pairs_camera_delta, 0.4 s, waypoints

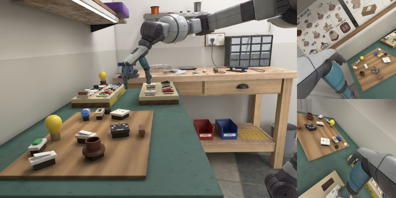R -52 -74 972, 13 95 27, -90 23 -36, 61, tips 22 2 153, 21 113 155, 9 54 93. L -2 -249 370, 4 97 25, 100 -2 -8, 119, tips 22 14 152, 30 -130 154, 6 -130 154. Base. Camera 261, -4 -97 -24

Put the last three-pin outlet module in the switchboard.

R: position x=-29 y=+31 z=-117 rotation rx=+1.1 ry=+26.6 rz=+9.8 grip=+1 thumb thumb_x=+0 thumb_y=+0 thumb_z=+0 index index_x=+0 index_y=+0 index_z=+0 middle middle_x=+0 middle_y=+0 middle_z=-1 | L: position x=+0 y=+1 z=+0 rotation rx=+0.1 ry=+0.0 rz=+0.0
